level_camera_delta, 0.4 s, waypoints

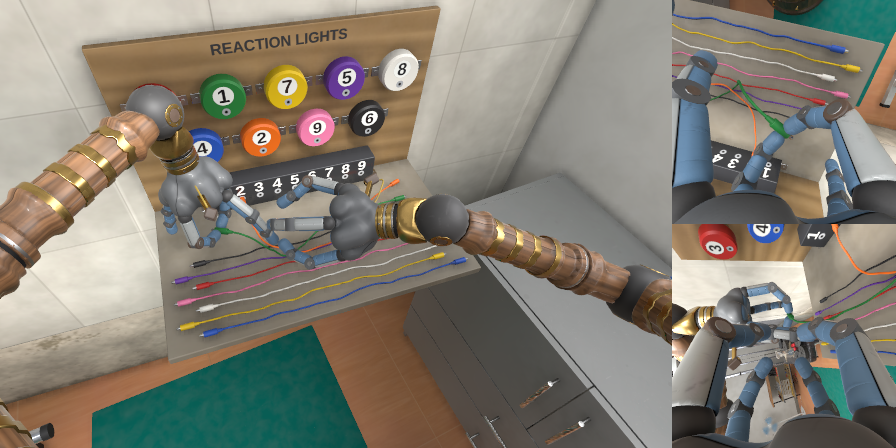R -68 584 488, -91 34 23, 6 66 -75, 55, tips 0 -37 179, 37 0 179, 0 37 179, -37 0 179. L -211 659 522, 19 98 -5, -24 0 -97, 7, tips 0 13 162, 116 0 177, 0 -13 162, -115 0 177. Base. Camera 821, 3 77 64, 100 -4 0

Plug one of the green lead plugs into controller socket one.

R447519513500500500478t500513500i488500500m500488500r512500500 L500500500500500500493t500494496i500500500m500510493r499500500 B500500500
